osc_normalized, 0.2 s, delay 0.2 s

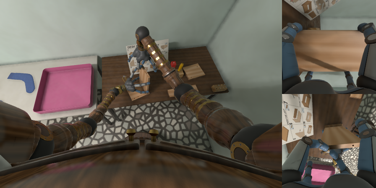R 703 7 322, 0 0 -100, -91 40 0, 11, tips 0 -15 161, 116 0 177, 1 15 161, -115 0 177. L 665 -11 170, 45 -89 0, 63 32 71, 195, tips 0 120 171, 117 4 173, -8 -117 173, -115 -9 173. Base. Camera 98 2 1079, 42 1 -91, 2 -100 0

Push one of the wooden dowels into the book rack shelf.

[0.000, -0.001, 0.041, 0.000, 0.000, 0.000, 0.85, 0.000, -0.006, 0.005, 0.049, 0.000, -0.037, -0.006, 0.009, 0.003, -0.051, 0.000, -0.035, 0.000, 0.000, 0.000, 0.000, 0.000, 0.000, -1.00, 0.000, 0.000, 0.000, 0.000, 0.000, 0.000, 0.000, 0.000, 0.000, 0.000, 0.000, 0.000, 0.000, 0.000, 0.000]
